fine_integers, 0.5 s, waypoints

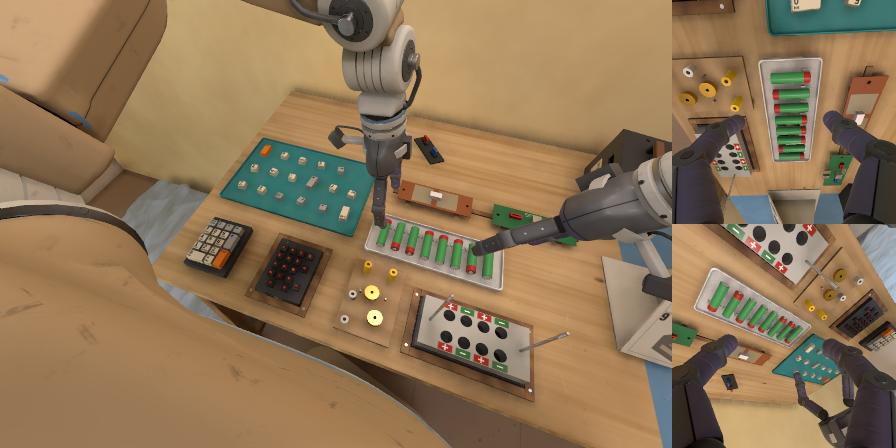R 367 -35 200, 1 38 -92, -77 59 23, 83, tips 0 -53 146, 0 46 147. L 396 146 130, 5 -19 -98, 97 25 0, 76, tips 0 46 146, 0 -46 147. Base. Head 35 56. Camera 84 41 523, 46 32 -83, 57 -82 0
36706,-3516,20008,-12403,26435,5151,8251,0,-5318,14595,0,4593,14655,39628,14617,12968,18183,23578,-1862,7561,0,4633,14630,0,-4588,14651,0,0,0,6083,9697

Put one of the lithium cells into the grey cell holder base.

38209,-8332,20804,-17999,18405,6598,5267,0,-3699,14599,0,3087,14659,43977,836,9284,16758,21856,-3828,7615,0,4673,14555,0,-4620,14651,-3,14,2,6083,9698
